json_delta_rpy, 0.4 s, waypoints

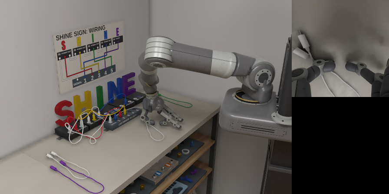R 511 -170 8, -10 -19 -98, -99 -5 11, 22, tips 0 -24 158, 30 123 159, 0 22 160, -30 125 157. Base. Camera 57 1248 804, 31 -86 -40, -94 -34 -1

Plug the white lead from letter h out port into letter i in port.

{"arm": {"position": {"x": -27.3, "y": 63.3, "z": -0.9}, "rotation": {"roll": 0.2, "pitch": 0.3, "yaw": 0.0}, "thumb": {"thumb_x": 0.0, "thumb_y": 0.1, "thumb_z": 0.1}, "index": {"index_x": 0.0, "index_y": 2.5, "index_z": -1.7}, "middle": {"middle_x": 0.0, "middle_y": -0.3, "middle_z": -0.1}, "ring": {"ring_x": 0.0, "ring_y": 0.2, "ring_z": -0.2}}}
